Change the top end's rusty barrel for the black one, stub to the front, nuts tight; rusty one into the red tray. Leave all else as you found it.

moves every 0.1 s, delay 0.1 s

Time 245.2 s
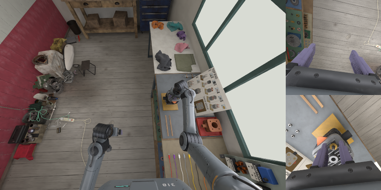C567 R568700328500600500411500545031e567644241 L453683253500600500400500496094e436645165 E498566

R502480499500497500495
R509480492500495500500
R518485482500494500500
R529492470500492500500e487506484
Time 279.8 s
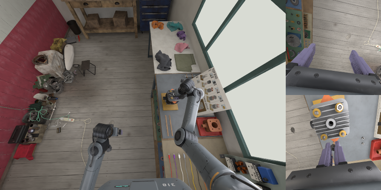C567 R573691325500600499599500511012e561642245 L453683253500600500400500496094e436645165 E498566

R488506509500484501500
R496510504500493500500
R500508500
hold
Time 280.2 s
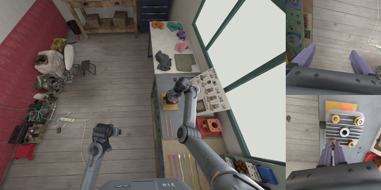C567 R568694329500600499595500532012e564640249 L453683253500600500400500496094e436645165 E498566

hold
hold
R500503500
R499506500
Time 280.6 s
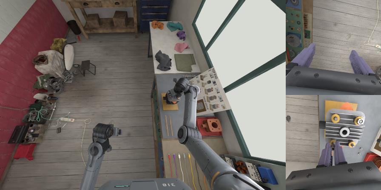C567 R568695329500600500595500532012e565640249 L453683253500600500400500496094e436645165 E498566

R500507500
R500506500
R500506500
R500505500
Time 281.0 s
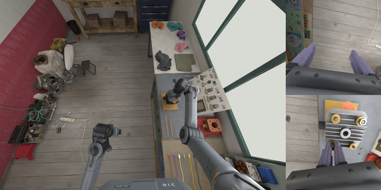C567 R568697329500600499595500532012e568640249 L453683253500600500400500496094e436645165 E498566

R500503501501500501500
hold
hold
R500501501500523500500
R500501501500546500500
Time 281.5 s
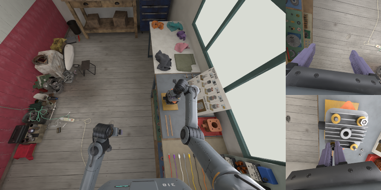C567 R568698329500600500595500532012e569640248 L453683253500600500400500496094e436645165 E498566

R500501501500554500500
R500501501500555500500
R500501501500556500500
R500501501500556500500
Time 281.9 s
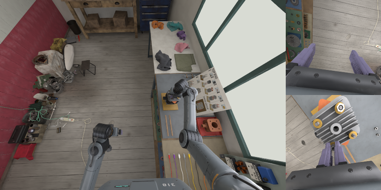C567 R568698329500600500591500459012e567643244 L453683253500600500400500496094e436645165 E498566

R500501501500555500500
R500501501500555500500
R500501501500556500500
R500501501500556500500
